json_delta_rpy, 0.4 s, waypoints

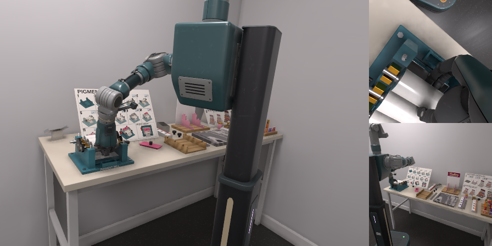R 451 72 884, 75 -24 -61, -59 18 -79, 33, tips 15 23 124, 23 72 125, 6 71 126, -10 43 56, -22 42 51. Base. Camera -265 636 1213, 51 -83 -24, -84 -54 9

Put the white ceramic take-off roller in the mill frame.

{"arm": {"position": {"x": -0.3, "y": -0.2, "z": -0.5}, "rotation": {"roll": 0.2, "pitch": 0.3, "yaw": 0.2}, "thumb": {"thumb_x": 0.0, "thumb_y": -1.4, "thumb_z": 0.1}, "index": {"index_x": 0.0, "index_y": 0.9, "index_z": 0.0}, "middle": {"middle_x": 0.0, "middle_y": 0.9, "middle_z": 0.0}, "ring": {"ring_x": -0.2, "ring_y": 0.3, "ring_z": -0.2}, "little": {"little_x": 0.4, "little_y": 0.0, "little_z": 0.0}}, "base": {"forward": 0.0, "left": 0.1, "turn_left": 0.0}}
